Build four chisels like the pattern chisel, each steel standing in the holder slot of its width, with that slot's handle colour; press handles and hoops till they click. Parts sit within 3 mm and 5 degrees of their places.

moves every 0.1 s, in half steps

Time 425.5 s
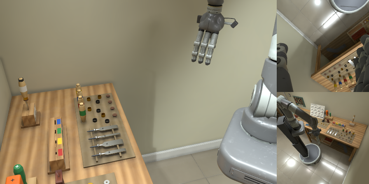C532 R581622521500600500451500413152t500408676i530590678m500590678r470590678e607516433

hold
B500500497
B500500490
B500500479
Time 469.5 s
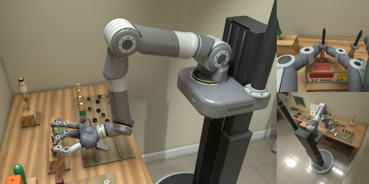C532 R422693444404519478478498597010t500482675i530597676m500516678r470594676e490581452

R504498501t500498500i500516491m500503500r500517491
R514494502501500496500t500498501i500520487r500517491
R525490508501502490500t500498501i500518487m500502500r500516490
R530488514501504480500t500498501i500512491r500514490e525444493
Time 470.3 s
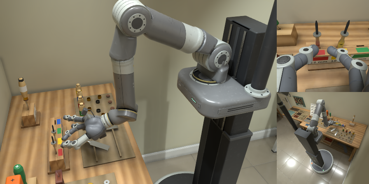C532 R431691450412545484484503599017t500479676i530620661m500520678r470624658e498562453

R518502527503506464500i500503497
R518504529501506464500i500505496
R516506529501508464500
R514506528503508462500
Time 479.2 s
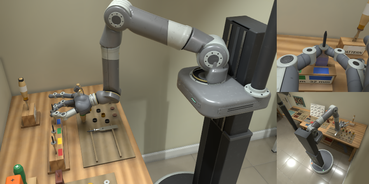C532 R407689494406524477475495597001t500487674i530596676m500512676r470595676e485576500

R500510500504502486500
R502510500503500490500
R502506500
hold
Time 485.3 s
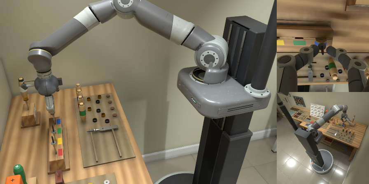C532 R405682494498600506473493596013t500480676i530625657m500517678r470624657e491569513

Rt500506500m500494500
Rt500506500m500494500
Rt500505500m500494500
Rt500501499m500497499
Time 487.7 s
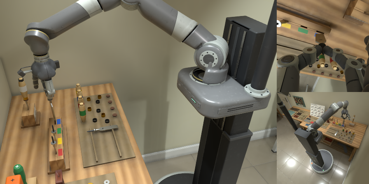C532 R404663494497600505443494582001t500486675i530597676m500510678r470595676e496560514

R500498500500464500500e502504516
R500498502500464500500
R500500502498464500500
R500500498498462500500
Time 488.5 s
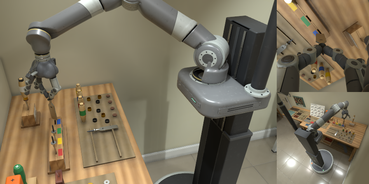C532 R404663494495600502409494541001t500486675i530597676m500510678r470595676e497561519

R500498500500464500500
R500498500498464500500e500510514
R500500500498464500500
R500500502500464500500
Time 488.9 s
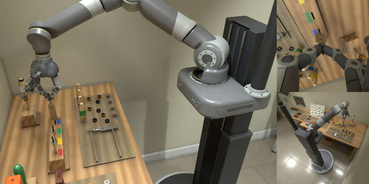C532 R404663494495600500401495510001t500486675i530597676m500510678r470595676e497563521

R500498500500464500500
R500498498500464500500
R500500500500462500500
R500500502500462500500
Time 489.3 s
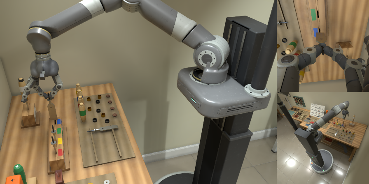C532 R404663494495600498402495481001t500486675i530597676m500510678r470595676e497564523

R500500500500464500500e498512512
R500498498498464500500
R498500500498464500500
R498498500500464500500
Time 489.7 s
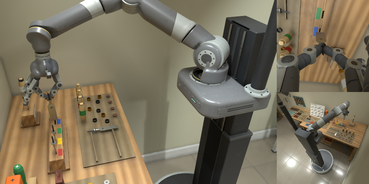C532 R404663494496600496410494458001t500486675i530597676m500510678r470595676e497566525

R500498500500464500500
R500498500500464500500
R500500502500464500500
R500500500500464500500
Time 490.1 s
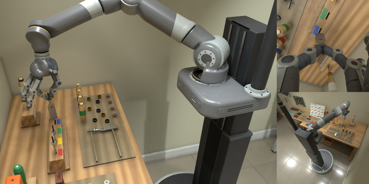C532 R404663494497600495427494431001t500486675i530597676m500510678r470595676e497567525

R500500500500464500500
R500500500500462500500
R498498500500462498500
R498498500500464498500e496512501
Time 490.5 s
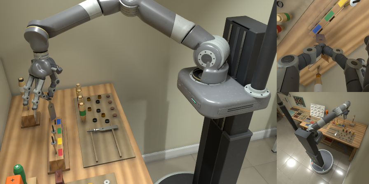C532 R403663494499600494450495413001t500486675i530597676m500510678r470595676e496569525

R500500498500464500500
R500500500500464500500
R500498500500464500500
R498500498500464500500
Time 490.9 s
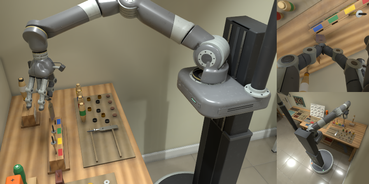C532 R403663493501600494477494403001t500486675i530597676m500510678r470595676e495570525

R498500498500464500500
R500500500500464500500
R500500500500464500500
R500500500500464500500e496512501
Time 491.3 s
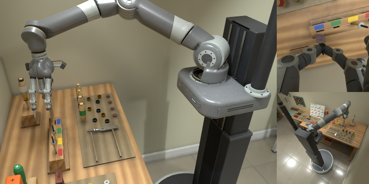C532 R403664493503600494505494400001t500486675i530597676m500510678r470595676e494572524

R500500498500464500500
R500500500500468500500
R498498500500476500500
R498500500500486500500
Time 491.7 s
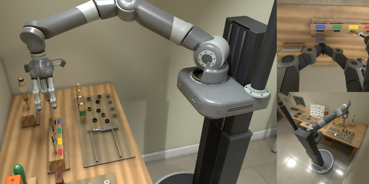C532 R403664493504600495525494403001t500486675i530597676m500510678r470595676e493573524

R500500500500494500500
hold
hold
hold
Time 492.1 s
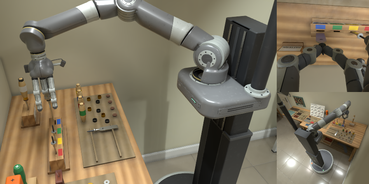C532 R403664493504600495528494404001t500486675i530597676m500510678r470595676e493574524

R510496503496498499500
R517496506492498497500
R513502506
R504512503
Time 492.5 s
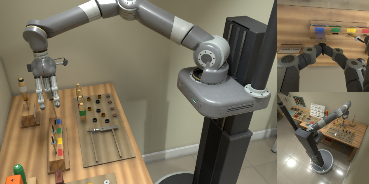C532 R405664494505599491528490405001t500486675i530597676m500510678r470595676e494573527

R500514498
R500512500
R502510500
R500508500
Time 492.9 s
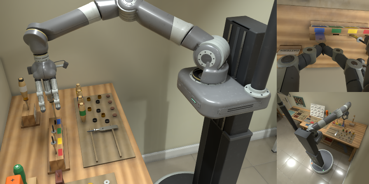C532 R405667494505599491528490405001t500486675i530597676m500510678r470595676e494574527

R498508500
R498508500
hold
hold
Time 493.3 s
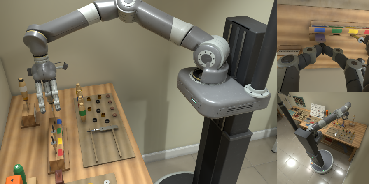C532 R405668494505599492528490405001t500486675i530597676m500510678r470595676e493575527

hold
hold
R500510500
R500522500
R500530500
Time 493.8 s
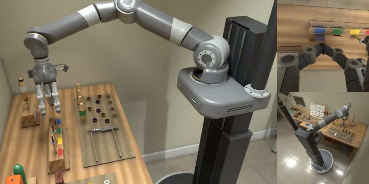C532 R405671494506599492528490405001t500486675i530597676m500510678r470595676e493577527

R500530500
R500530498
R500528498
R500524500e499516508
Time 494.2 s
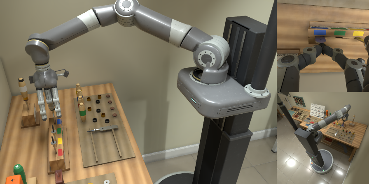C532 R405678494506599492528490405001t500486675i530597676m500510678r470595676e492580527

R500520500
R500516502
R500510500
hold
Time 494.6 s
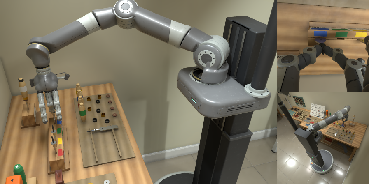C532 R405682494506599492528490405001t500486675i530597676m500510678r470595676e491583528

hold
hold
R500500500500498500500t500505498m500493497
Rt500501500m500499500
Rt500498500m500501500
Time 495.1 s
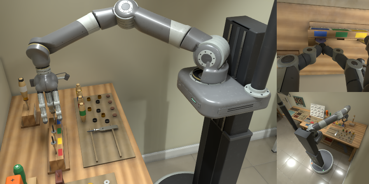C532 R405682494506599492529490405002t500486676i530597676m500511678r470595676e491583528

Rt500497500m500502500
Rt500496499m500503499
Rt500493500i500508496m500508500r500508496
Ri500516491m500507500r500517491
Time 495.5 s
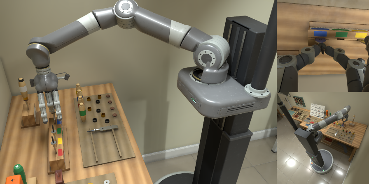C532 R405682494506599492529490405007t500483675i530597676m500514678r470595676e491583528

Rt500496500i500520487r500517490
R500496500i500515489r500516489
R500478500i500509492r500514489
R500454500i500509492r500511492
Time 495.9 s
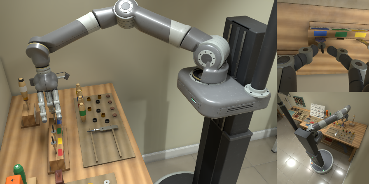C532 R405681494506599492529490405018t500478676i530615665m500520678r470615664e491582527

R502434500500506500500i500508493r500507495
R502426500500514500500
R500434500500524500500i500506494e514466500
R500446500502532498500i500503497r500501499e512474500
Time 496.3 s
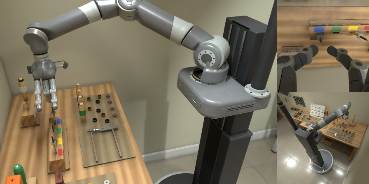C532 R405665494504600491519490402018t500478675i530620661m500520678r470623658e494573527

R500454500502536498500i500503497
R500454498502536500500i500503497
R504456499502536500500i500503497
R506456501500536498500i500503497
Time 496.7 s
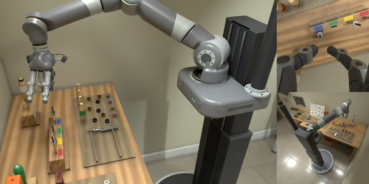C532 R405655494502600492491492401018t500478675i530617663m500520678r470623658e497567526

R508460501500536498500i500504497
R510462501502536500500i500505496
R514462500502536500500
R518464501502536498500i500505496
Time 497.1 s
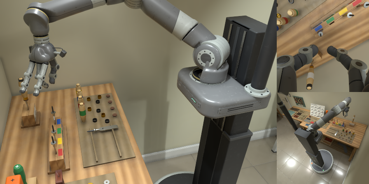C532 R407646494500600493464493407018t500478675i530620661m500520678r470623658e501560526

R524470501500536498500i500505496e523474507
R526476502500536500500
R532484503502536500500
R536488499502536498500
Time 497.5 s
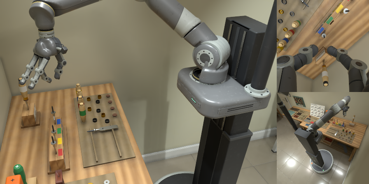C532 R413641495498600494439494421018t500478675i530624657m500520678r470623658e507553527

R536498499500536498500
R534504503500536498500
R534510503500536498500
R534512501502536500500e523482507
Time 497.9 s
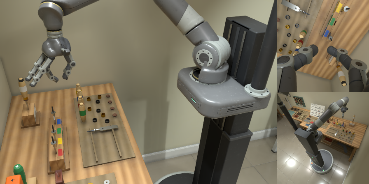C532 R421641495498600495419495441018t500478675i530625657m500520678r470623658e513547528

R532514501502536500500
R530518502500536498500
R528520502500536498500
R528522500502536500500
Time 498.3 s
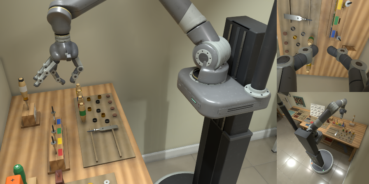C532 R428645495497600497406496466018t500478675i530625657m500520678r470623658e518543529

R528522500502536500500
R526522502502536498500
R524524501500536498500
R522526499500536500500e506494499
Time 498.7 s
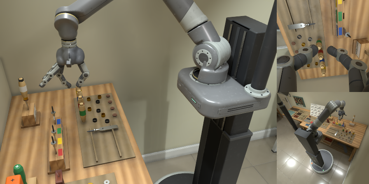C532 R434650495497600500400497494018t500478675i530625657m500520678r470623658e520540527

R524526501502536500500e504494499
R524526501502536500500
R522528501502536500500
R520530499502536498500
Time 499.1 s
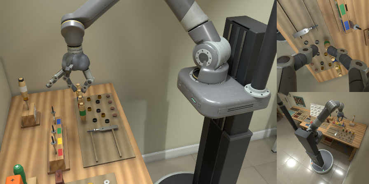C532 R438656496497600502402497518018t500478675i530625657m500520678r470623658e521538526

R520530501500536498500
R520530501500536500500
R520530501502536500500
R520532501502536500500e493502495
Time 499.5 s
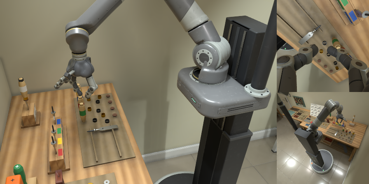C532 R443663496498600503412497548018t500478675i530625657m500520678r470623658e520538523

R518534501502536500500e492506497
R516534500502534500500
R516534500502536500500
R516536500502536500500
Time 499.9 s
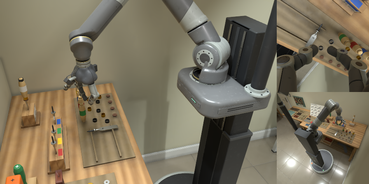C532 R447671496500600505429496571018t500478675i530625657m500520678r470623658e518539522

R516536500500536500500
R516538502500536498500
R514540500502536498500
R514542500502536500500
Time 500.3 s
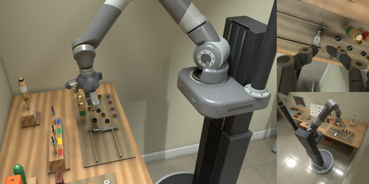C532 R450680497502600506452496588018t500478675i530625657m500520678r470623658e514541519

R514544500502536500500e479516495
R512548502502534500500e476522497
R512560502502526500500e470528496
R510570499500516500500
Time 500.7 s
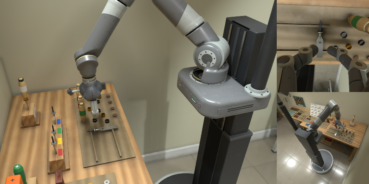C532 R453691497504600506475495597018t500478675i530625657m500520678r470623658e508546518

R508568499500508500500
R504554501
R502528500
hold
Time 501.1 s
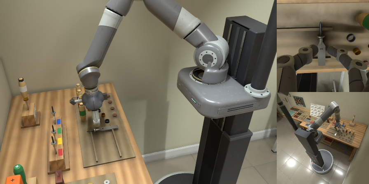C532 R454703497505600506479495598018t500478675i530625657m500520678r470623658e502553517

R500500500
hold
hold
hold
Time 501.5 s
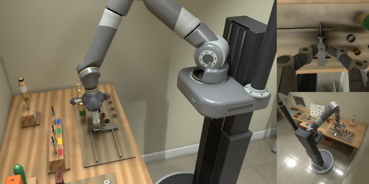C532 R454703497504600506478495598018t500478675i530625657m500520678r470623658e502553517

R500512498499500506500
R501526496499500510500
R503534496
R502536498499500504500
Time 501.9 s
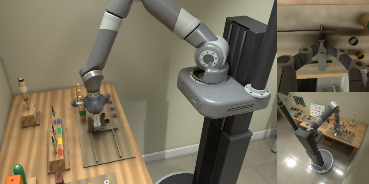C532 R455708496500600506479495598018t500478675i530625657m500520678r470623658e500554516

R500532502
R500524500
R500514500e493512505
R500508500e497508506
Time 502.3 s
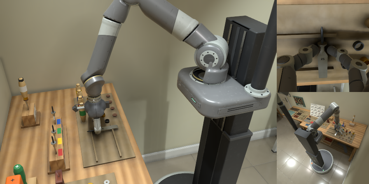C532 R454713496499600505479494598018t500478675i530625657m500520678r470623658e498558515

hold
hold
hold
Rt500504501m500495500
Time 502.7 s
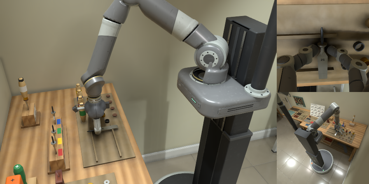C532 R454714496499600505479494598018t500478675i530625657m500520678r470623658e498558515

hold
Rt500504500m500495500
Rt500506500m500495500
Rt500506500m500495500
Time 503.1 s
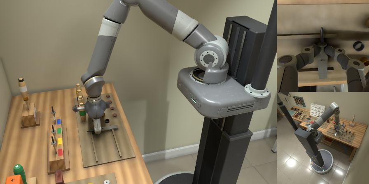C532 R454714496499600505479494598008t500482676i530625657m500514678r470623658e498558515

Rm500494500
Rt500507497i500499501m500488495r500501499
Rt500520489i500495505m500467481r500498502
Rt500533480i500493506m500452465r500494505
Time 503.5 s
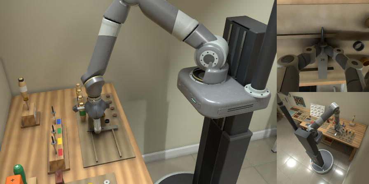C532 R454714496499600505479494598003t500485676i530624658m500512678r470622659e498558515

Rt500535477i500492507m500449460r500491507
R500498500t500535478i500491507m500448460r500491507
R500494500i500493505r500494504
R500488500t500534479i500494504r500498502
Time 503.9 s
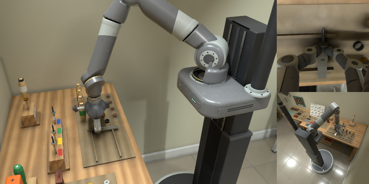C532 R454713496499600505479494598001t500487675i530612667m500512678r470609670e498558515

R500480500i500496503
R500472498500500502500t500534480i500495503r500501499
R502464498499500504500i500496502m500455465r500499501
R502456500496500512500i500498501m500455464r500496502
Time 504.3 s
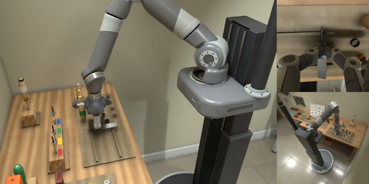C532 R454709496498600505479494598000t500492672i530607671m500506676r470608670e501553515

R502450502495498523500t500496502i500519486m500498499r500516487
R504454503494498525500t500510496i500514490m500477488r500513490
R504470501495500520500t500513494i500504497m500472484r500505496
R502482500496500516500t500515493m500470483r500494505
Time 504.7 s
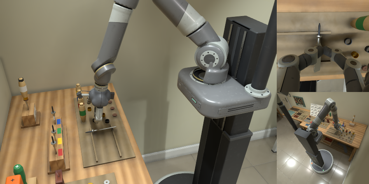C532 R455698496481598501479495598000t500490673i530618663m500507677r470618662e509542509

R502486500496500514500t500516492i500494504m500469482r500492506
R504480499496500514500t500517491i500494504m500468481r500493505
R507482497496500514500t500518491i500494504m500467480r500497502
R504484499496500514500i500494504m500467479r500497502
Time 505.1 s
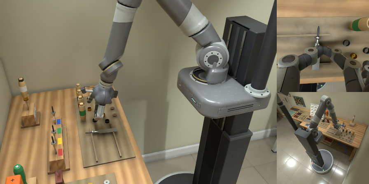C532 R456695496470596498479496598000t500490673i530611668m500507677r470610669e511537493

R498480500498500516500t500515493i500492505m500472484r500492505e508492412
R498478502498500516500t500509495i500492505m500480489r500492505e509494435
R500480502498500514500t500503498i500492505m500489494r500492505e508496455
R496478499495500520500t500496501i500491504m500498499r500491504e507498465
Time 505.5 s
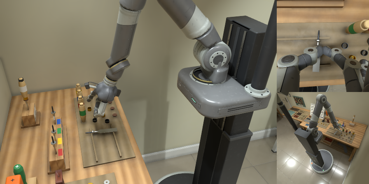C532 R455690496460591495480496598000t500489673i530602674m500507677r470602674e513535479

R490470497492498529500t500495501i500496502m500501500r500497501e505500468
R487468494493498535500i500502499m500501500r500503498e499504478
R483470492493500535500t500499500i500508496m500498499r500508496e492510489
R477476491491500535500t500515493i500509494m500476486r500509495e480518497
